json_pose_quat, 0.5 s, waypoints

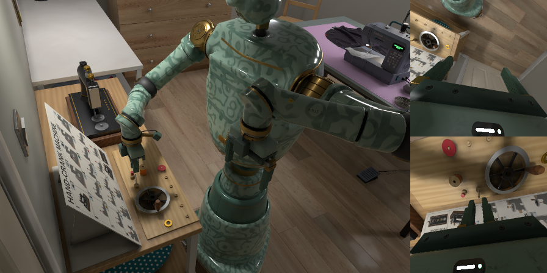R 434 -151 116, 0 1 -100, 20 98 1, 16. L 338 259 381, 0 0 -100, 0 100 0, 110. Base. Camera 802 599 940, -53 -57 -63, -77 64 7
{"right": {"position": [0.434, -0.151, 0.116], "rotation": [0.001, 0.100, 0.995, 0.003], "gripper": 0.016}, "left": {"position": [0.338, 0.259, 0.381], "rotation": [0.002, 0.000, 1.000, 0.000], "gripper": 0.110}, "base": [0.000, 0.000, 0.000]}

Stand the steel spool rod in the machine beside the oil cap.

{"right": {"position": [0.436, -0.150, 0.044], "rotation": [0.004, 0.100, 0.995, 0.005]}, "left": {"position": [0.338, 0.258, 0.381]}}
